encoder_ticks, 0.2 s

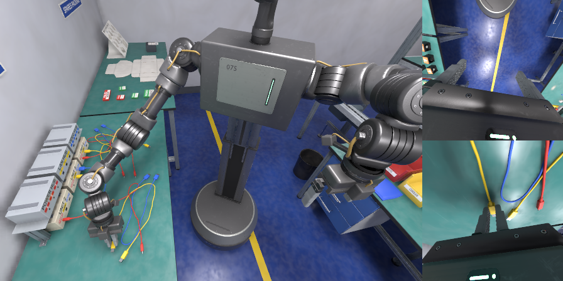R joints 36 23 -16 46 -55 -44 24, 627 -343 28, 28 17 -95, -52 85 0, 14. L joints 133 44 -118 133 -73 24 -157, 402 293 452, 0 0 -100, -48 88 0, 110. Torso joints 928. Camera 735 75 883, -67 -21 -71, -35 93 5
2461,2305,1868,2575,1423,1545,2323,14,3562,2553,709,3557,1221,2326,266,110,928

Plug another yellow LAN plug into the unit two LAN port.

2462,2309,1877,2596,1398,1530,2344,0,3562,2553,709,3557,1220,2326,265,110,928
